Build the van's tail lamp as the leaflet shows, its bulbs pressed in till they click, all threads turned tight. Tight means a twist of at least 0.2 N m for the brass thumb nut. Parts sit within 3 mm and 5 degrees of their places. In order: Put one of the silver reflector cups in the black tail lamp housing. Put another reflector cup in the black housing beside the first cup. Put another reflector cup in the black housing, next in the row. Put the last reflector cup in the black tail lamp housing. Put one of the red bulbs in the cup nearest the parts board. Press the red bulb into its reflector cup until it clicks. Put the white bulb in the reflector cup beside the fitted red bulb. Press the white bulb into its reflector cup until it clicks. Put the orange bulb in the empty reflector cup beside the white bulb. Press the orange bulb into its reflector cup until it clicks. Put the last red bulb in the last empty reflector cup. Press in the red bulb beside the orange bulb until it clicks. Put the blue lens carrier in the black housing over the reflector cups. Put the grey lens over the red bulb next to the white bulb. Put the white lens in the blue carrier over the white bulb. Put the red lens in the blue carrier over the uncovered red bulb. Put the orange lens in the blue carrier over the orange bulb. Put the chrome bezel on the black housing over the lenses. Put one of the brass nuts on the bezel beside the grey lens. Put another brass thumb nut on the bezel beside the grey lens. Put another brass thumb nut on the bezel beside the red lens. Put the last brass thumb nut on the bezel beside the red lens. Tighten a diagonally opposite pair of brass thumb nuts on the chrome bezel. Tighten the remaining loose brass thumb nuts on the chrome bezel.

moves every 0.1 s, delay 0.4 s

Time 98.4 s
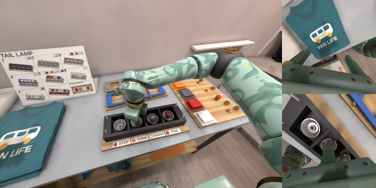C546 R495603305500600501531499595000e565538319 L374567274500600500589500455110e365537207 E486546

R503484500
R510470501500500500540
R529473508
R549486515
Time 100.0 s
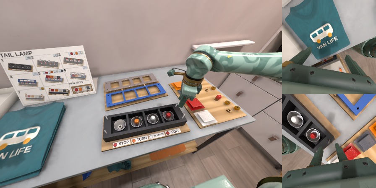C546 R556593326500600500533500594040e621534289 L374567273500600500589500455110e365537206 E486546

R561500521500501499500
R561500521
R561501520
R559504520500501499500
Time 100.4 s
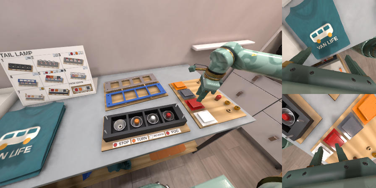C546 R582593335500600499534501594040e629537278 L374567273500600500589500455110e365537206 E486546

R548511516e499498504
R535517512
R519516507
R507513502
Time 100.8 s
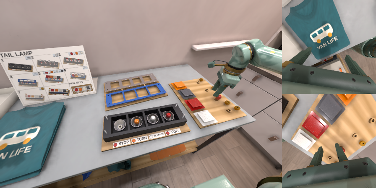C546 R607593344499600499535501594040e630538275 L374567273500600500589500455110e365537206 E486546

R501507500
R500503500
hold
hold
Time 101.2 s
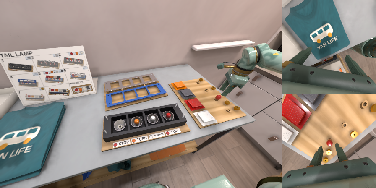C546 R620600348500600499536501593040e630538277 L374567273500600500589500455110e365537206 E486546

hold
R500510500
R500520500
R500518500
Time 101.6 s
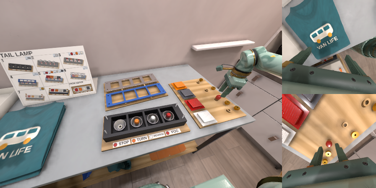C546 R620601348500600499536501593040e630539277 L374567273500600500589500455110e365537206 E486546

R500511499500500500479
R500504499
hold
hold
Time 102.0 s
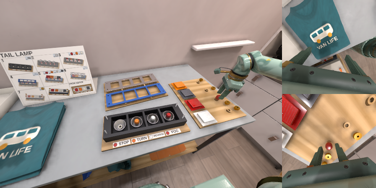C546 R620608348500600499536501593040e629540278 L374567273500600500589500455110e365537206 E486546

R500499500
R500493500500500500493
R500485500500500500504
R500473499
R497464498
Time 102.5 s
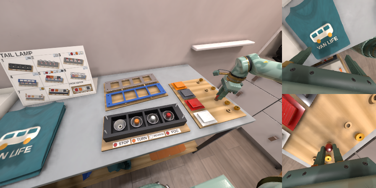C546 R620609348500600499536501593024e629540278 L374567273500600500589500455110e365537206 E486546

R481462494
R463466488
R451477484
R444488482500499500500
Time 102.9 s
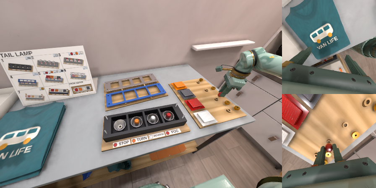C546 R619598348500600499536501593024e630538277 L374567273500600500589500455110e365537206 E486546

R440494481
R440497480e494492513
R440499479499499501500
R440500480
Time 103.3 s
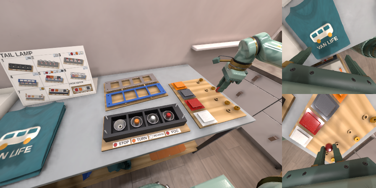C546 R600587342501600500535500594024e630537276 L374567273500600500589500455110e365537206 E486546

R439501480
R439500480500499501500
R440500479
R440500479e469490532
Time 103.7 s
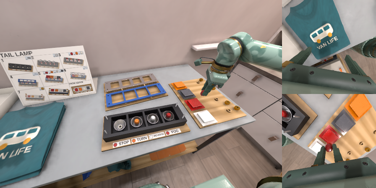C546 R574587333502600500534500594024e626533283 L374567273500600500589500455110e365537206 E486546

R439500480
R439501480499499501500
R439501480
R439500480500499501500
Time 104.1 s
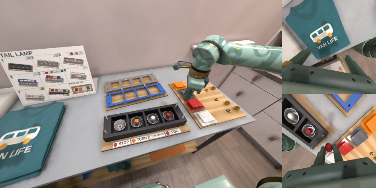C546 R549587325502600500533499594024e615530296 L374567273500600500589500455110e365537206 E486546

R439500479
R439500479
R439501480499499501500
R439501480
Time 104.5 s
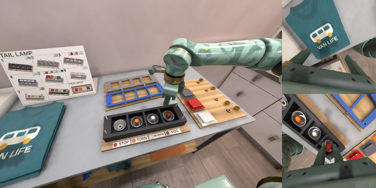C546 R520587315502600501532499595024e595528310 L374567273500600500589500455110e365537206 E486546

R439502479
R441503480
R453509483500499501500
R466515487
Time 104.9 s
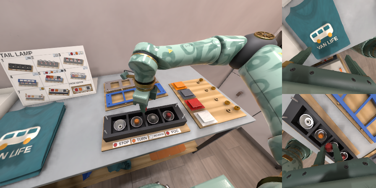C546 R497587308502600500531499595024e568528317 L374567273500600500589500455110e365537206 E486546

R482515493
R493512497
R498508499
R500504499
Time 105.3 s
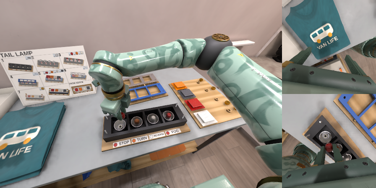C546 R477590301502600500530499595024e547530317 L374567273500600500589500455110e365537206 E486546

hold
hold
R500500500
hold
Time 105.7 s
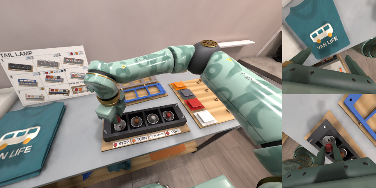C546 R475594300501600500530500595024e545533317 L374567273500600500589500455110e365537206 E486546

R500502499
R500511499500500501500
R500521499
R501522500
R501518500
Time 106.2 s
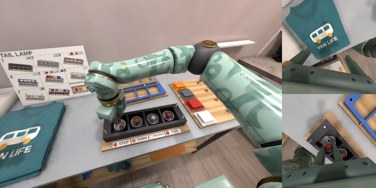C546 R475594301501600500530500595024e545533317 L374567273500600500589500455110e365537206 E486546

R500512499
R500508499
hold
R500501500
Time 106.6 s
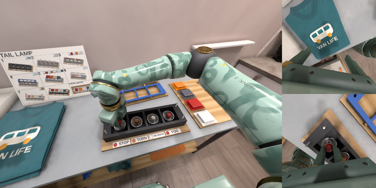C546 R475602300501600500530500595024e545539317 L374567273500600500589500455110e365537206 E486546

hold
hold
R500499500500500500510
hold
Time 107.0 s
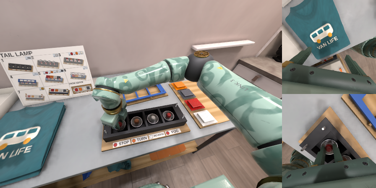C546 R475606300501600500530500595024e545540317 L374567273500600500589500455110e365537206 E486546

hold
hold
R501498499
R501493499
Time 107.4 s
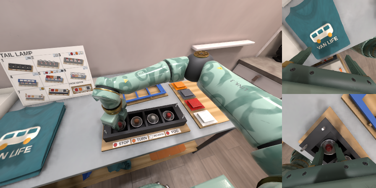C546 R475606300501600500530500595034e545540317 L374567273500600500589500455110e365537206 E486546

R500487499
R500488500
R500493500
R500496500
hold
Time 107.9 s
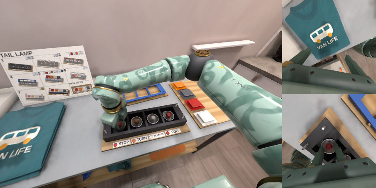C546 R475603300501600500530500595034e545538317 L374567273500600500589500455110e365537206 E486546

hold
R501500499500500500466
hold
hold
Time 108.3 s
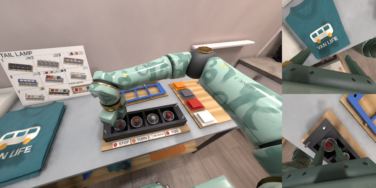C546 R475601300501600500530500595034e545537317 L374567273500600500589500455110e365537206 E486546

hold
R500500500
R500502500
R500505499
